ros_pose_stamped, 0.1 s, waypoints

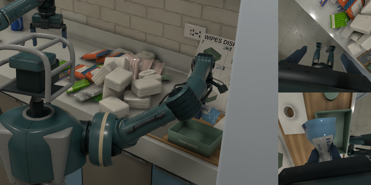R 284 -524 112, 1 0 -100, -94 33 -1, 31. L 439 87 283, 0 0 -100, 0 -100 0, 110. Base. Camera -1127 -458 943, 87 10 -47, 13 -99 2
right_pose: {position: {x: 0.2836, y: -0.5241, z: 0.1118}, orientation: {x: -0.577, y: 0.817, z: -0.003, w: 0.003}}
right_gripper: {position: 0.0313}
left_pose: {position: {x: 0.4388, y: 0.0867, z: 0.2834}, orientation: {x: 1.000, y: 0.000, z: 0.000, w: 0.000}}
left_gripper: {position: 0.1100}
base: {forward: 0.0000, left: 0.0000, turn_left: 0.000}

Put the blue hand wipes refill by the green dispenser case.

right_pose: {position: {x: 0.2757, y: -0.5252, z: 0.1038}, orientation: {x: -0.515, y: 0.857, z: -0.001, w: -0.001}}
right_gripper: {position: 0.0285}
left_pose: {position: {x: 0.4388, y: 0.0873, z: 0.2833}, orientation: {x: 1.000, y: 0.000, z: 0.001, w: 0.000}}
base: {forward: -0.0003, left: 0.0000, turn_left: 0.000}
